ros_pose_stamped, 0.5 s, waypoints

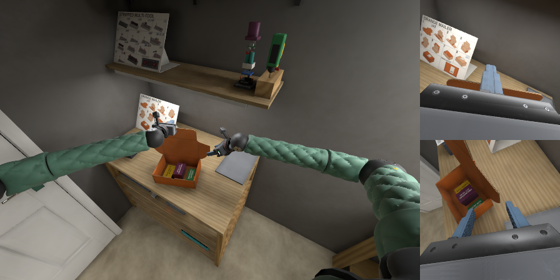R 765 -133 218, 51 51 -69, 68 -73 -3, 65. L 892 79 348, 91 -31 -26, -32 -95 0, 0. Base. Camera 149 -14 852, 74 -12 -66, -16 -99 0
right_pose: {position: {x: 0.7649, y: -0.1332, z: 0.2184}, orientation: {x: -0.857, y: -0.333, z: -0.361, w: 0.157}}
right_gripper: {position: 0.0646}
left_pose: {position: {x: 0.8923, y: 0.0793, z: 0.3483}, orientation: {x: 0.784, y: -0.130, z: 0.599, w: 0.098}}
left_gripper: {position: 0.0000}
base: {forward: 0.0000, left: 0.0000, turn_left: 0.000}

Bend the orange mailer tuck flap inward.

right_pose: {position: {x: 0.7632, y: -0.1308, z: 0.2184}, orientation: {x: -0.858, y: -0.331, z: -0.360, w: 0.156}}
left_pose: {position: {x: 0.8917, y: 0.0814, z: 0.3490}, orientation: {x: 0.784, y: -0.129, z: 0.599, w: 0.098}}
base: {forward: 0.0001, left: 0.0000, turn_left: 0.000}
